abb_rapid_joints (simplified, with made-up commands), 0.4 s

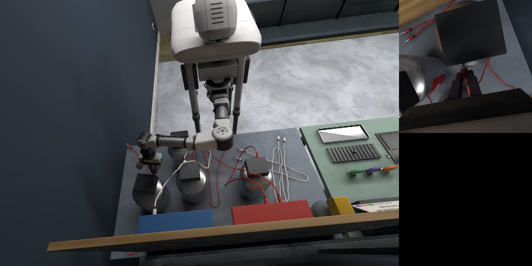R joints -2 103 91 105 -85 -86 -93, 610 -397 966, 29 -7 -95, -20 -98 1, 15. Torso joints 639. Base. Camera 1007 -96 1910, -54 -3 -84, 8 99 -9
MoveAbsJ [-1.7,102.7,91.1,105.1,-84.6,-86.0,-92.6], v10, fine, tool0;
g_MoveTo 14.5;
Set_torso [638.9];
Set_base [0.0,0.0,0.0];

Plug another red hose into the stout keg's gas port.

MoveAbsJ [-1.9,102.7,91.6,106.0,-82.9,-85.6,-93.7], v10, fine, tool0;
g_MoveTo 0.0;
